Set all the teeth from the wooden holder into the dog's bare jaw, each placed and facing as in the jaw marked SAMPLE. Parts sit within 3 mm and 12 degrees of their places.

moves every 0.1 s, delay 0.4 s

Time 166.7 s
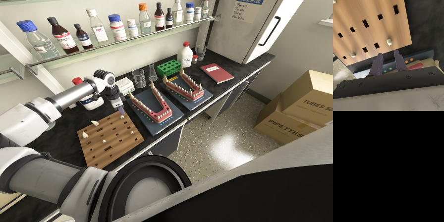C553 R427636348501600500444501583030e402561263

hold
hold
R500505500
R500510500500500501500
R501513500
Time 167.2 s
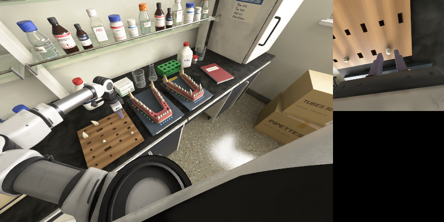C553 R425641348501600500439501579030e402563263

R501513500e499509501
R500511500
R500508500
R500504500
hold
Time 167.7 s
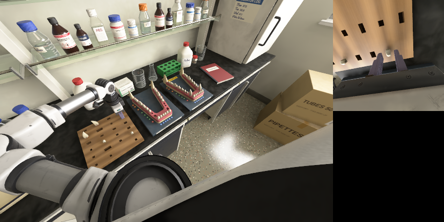C553 R425646347500600500439500579030e402565264

hold
R500500500500500500479
hold
hold
hold
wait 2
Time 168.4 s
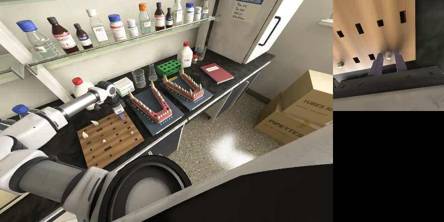C553 R425648347500600500439500579030e402567264

hold
R500500500500500500497
R500500500500500500497
R500500500500500500497
R500500500500500500497
R500500500500500500497
R500500500500500500505
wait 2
R500491500
R500482500
R503469501501503500500
R509463502500507500500
R520462506500515500500
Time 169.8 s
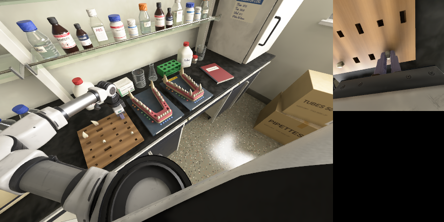C553 R425647347500600500439500579012e402566264

R531468511500522500500
R539480514500529500500
R543491515499532500500
R544498515499533500500
R544500516500533499500
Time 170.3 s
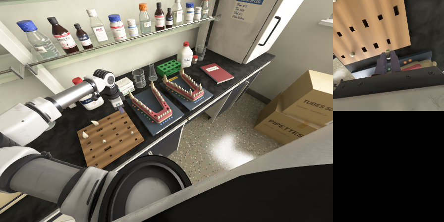C553 R432630350500600500454500589012e403558266

R544500516500533499500
R545500515500533500500
R545500515501533500500
R545500515501534500500
R544500516500533499500
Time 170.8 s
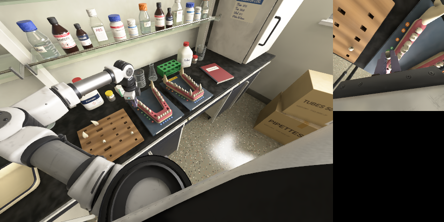C553 R453628358500600499509501600012e408559281

R544500516500533500500
R544501515500533500500
R542501514500532500500
R534501512500526500500
R525502509501519500500
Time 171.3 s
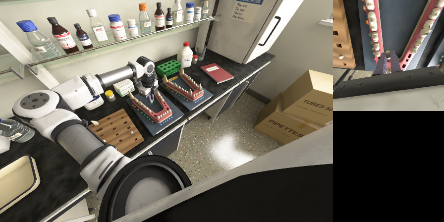C553 R478628366500600499567500574012e417561298

R514504505501510500500
R505504502500504500500
hold
R500501500
hold
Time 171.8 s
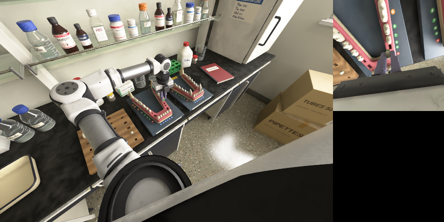C553 R491629371500600500588500547012e426563309

hold
R500509500
R500518500
R500519500
R499514500
R500509499
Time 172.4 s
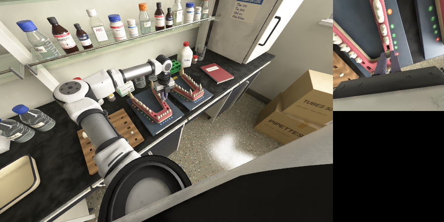C553 R491630371500600500588500547012e426564310

R500508500
R500508500
R500507500
R500506500
R500504500
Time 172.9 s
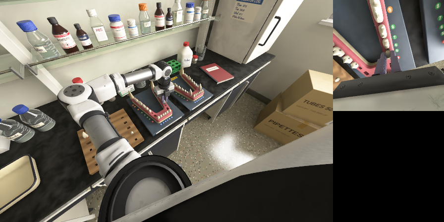C553 R491637371500600500588500547012e426568310

hold
hold
hold
R500500500500500500518
hold
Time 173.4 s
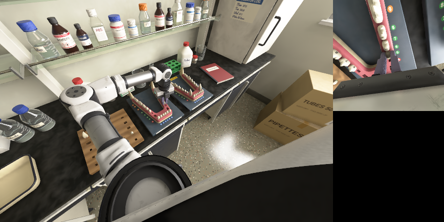C553 R491640371500600500588500547012e426569310

hold
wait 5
R500493500
R500486500
R500481500
R499482499
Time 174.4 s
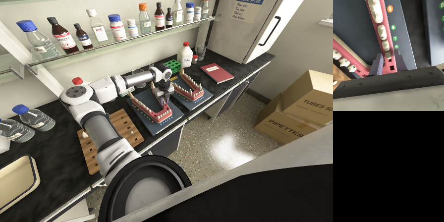C553 R491640371500600499588500547030e426569310

R496488497500498500500
R490495492500494500500
R476500482500485500500
R463500471500477500500
R452500463500471500500
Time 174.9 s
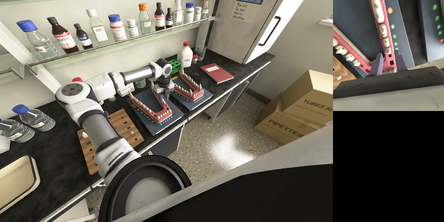C553 R490632370500600500587500548030e426565309

R448500459500468499500
R446500458500467500500
R445500458499467500500e472497437
R446500459499467500500
R446501458500466500500
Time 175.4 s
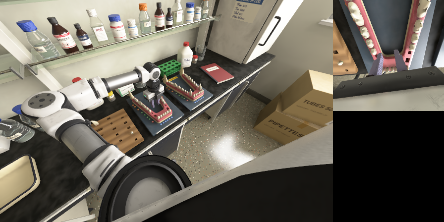C553 R472633356500600500563500578030e412562290

R446500458500467500500
R445500458499467500500
R446500458499467500500
R446501458499467500500
R446503458500467500500
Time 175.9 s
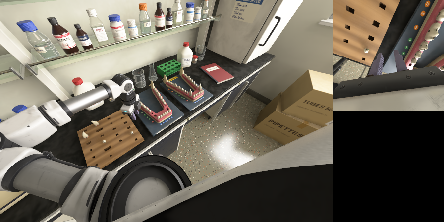C553 R443633333501600500504500600030e401561257

R448507460500468500500
R457514467500474501500
R469518476499481501500
R483518487499490500500
R493514495500496500500
